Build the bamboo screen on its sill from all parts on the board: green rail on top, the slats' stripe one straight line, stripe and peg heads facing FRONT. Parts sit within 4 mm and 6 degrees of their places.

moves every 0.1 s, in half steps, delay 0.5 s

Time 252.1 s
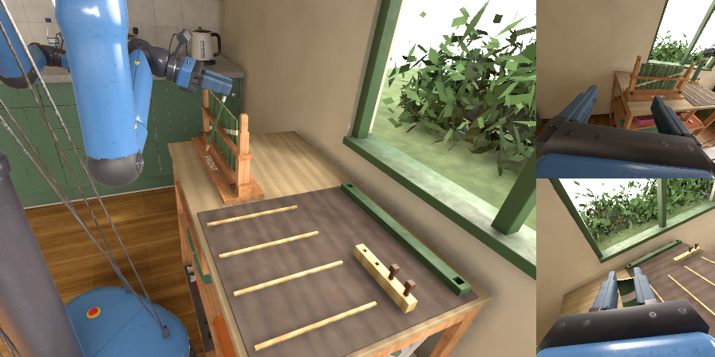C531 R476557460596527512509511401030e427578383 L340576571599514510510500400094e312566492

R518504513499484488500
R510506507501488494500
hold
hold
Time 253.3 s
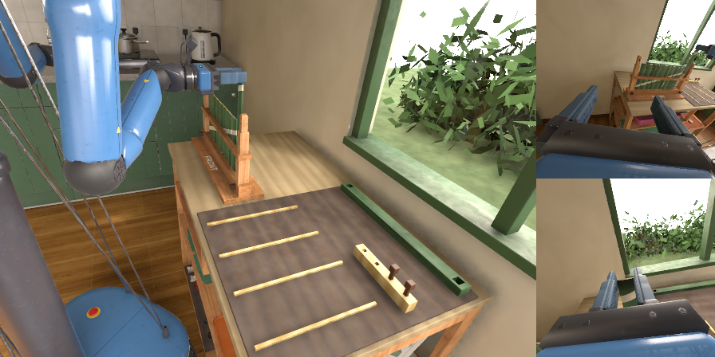C531 R484553471592500539539502408030e423575372 L340576571598514510510500400094e312566492

R501564503
R501556503
R499544502
R500534500
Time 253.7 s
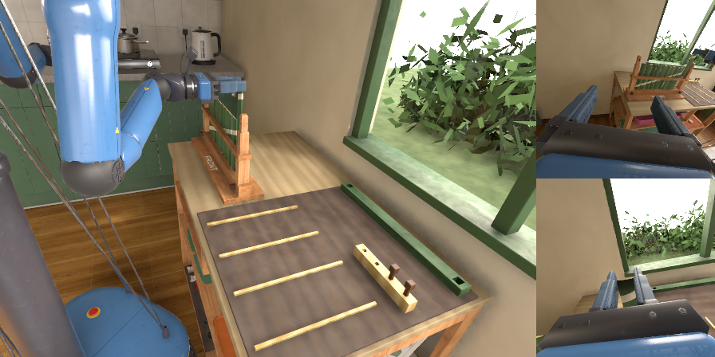C531 R484560471592499539539501408030e423575370 L340576571598514510510500400094e312566492

R500528500
R500524500
R500524500
R500526500
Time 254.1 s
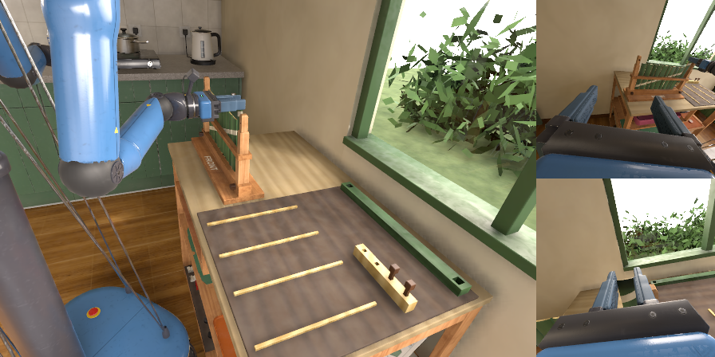C531 R484573472592499539539501408030e423574369 L340576571598514510510500400094e312566492

R500524500
R501524498
R501524498
R498520499
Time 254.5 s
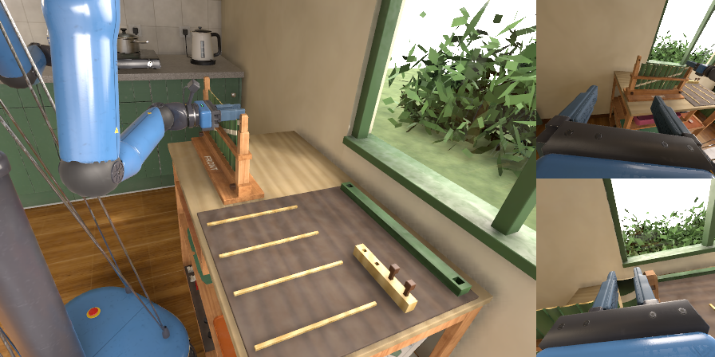C531 R484579472592499539539502408030e423574370 L340576571598514510510500400094e312566492

R500512500
R500506500
hold
hold
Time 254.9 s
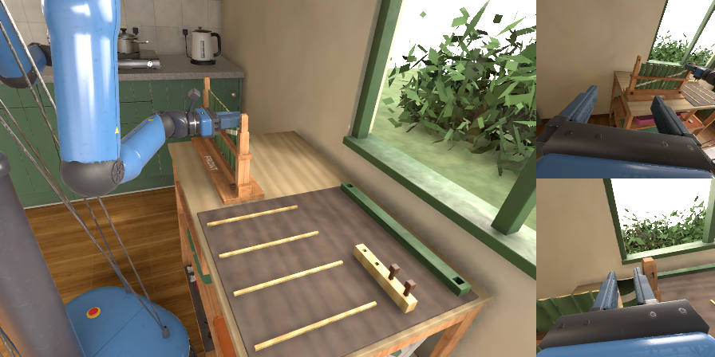C531 R484585472592500539539502408030e423575370 L340576571598514510510500400094e312566492

R500500500500500500510
R500500500500500500503
hold
hold
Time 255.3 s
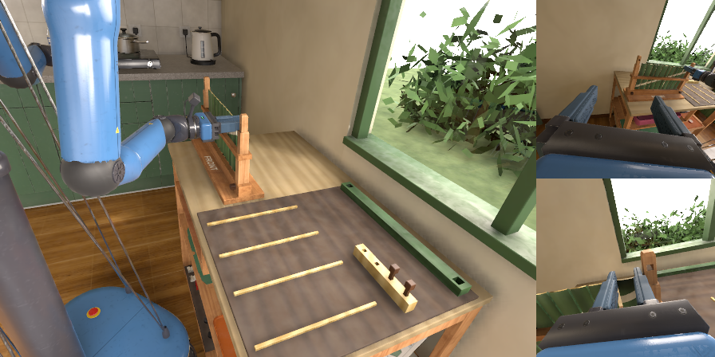C531 R484587472592500539539502408030e423575370 L340576571598514510510500400094e312566492

hold
hold
hold
hold
hold
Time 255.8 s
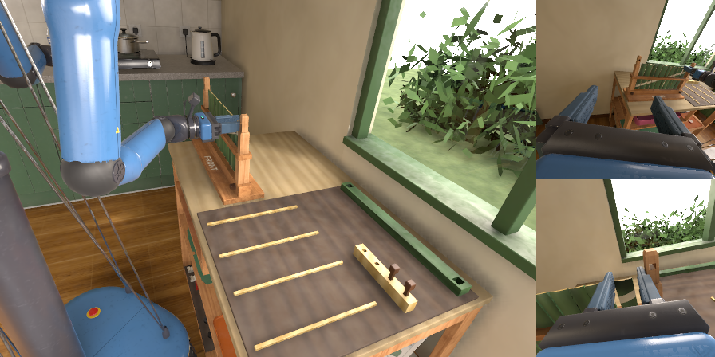C531 R483587472592500539539502408033e423575370 L340576571598514510510500400094e312566492

hold
R495498498
R489498495
R483494494501500503500
R477488492504500506500
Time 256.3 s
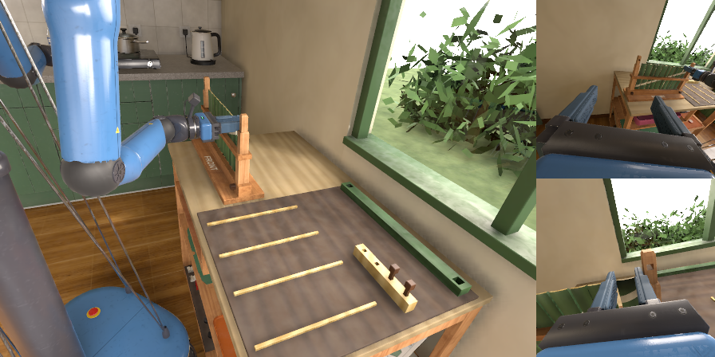C531 R484587472592500539539502408033e423575370 L340576571598514510510500400094e312566492

R476480496505498513500
R480474500505498522500
R488468503507500527500
R494464508509500533500
